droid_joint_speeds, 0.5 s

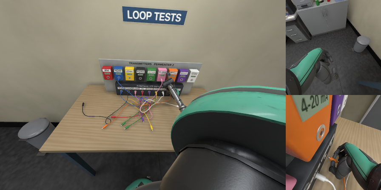R joints 9 34 27 81 -6 -88 110, 382 -678 38, 39 -17 -90, -65 -75 -14, 1, tips 18 35 106, 19 56 108, 7 45 62, -10 43 56, -22 42 51. L joints 75 99 -81 113 64 -52 91, 459 464 176, 26 -37 -89, -56 -81 18, 10, tips 17 -30 106, 18 -65 108, 6 -43 74, -10 -40 66, -22 -39 59. Torso joints 293. Base. Head -43 37. Camera 97 -59 558, 54 -54 -64, -68 -73 5

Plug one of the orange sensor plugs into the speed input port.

[0.09, 0.04, -0.04, -0.12, 0.01, 0.05, -0.04, 1.00, 0.000, 0.000, 0.000, 0.000, 0.000, 0.000, 0.000, 0.000, 0.000, 0.000, 0.000, 0.000, 0.000, 0.000, 0.000, 0.00, 0.00, 0.00, 0.00, 0.00, 0.00, 0.00, 0.90, 0.000, 0.000, 0.000, 0.000, 0.000, 0.000, 0.000, 0.000, 0.000, 0.000, 0.000, 0.000, 0.000, 0.000, 0.000, 0.000, 0.000, 0.000, 0.000, 0.00, 0.00]
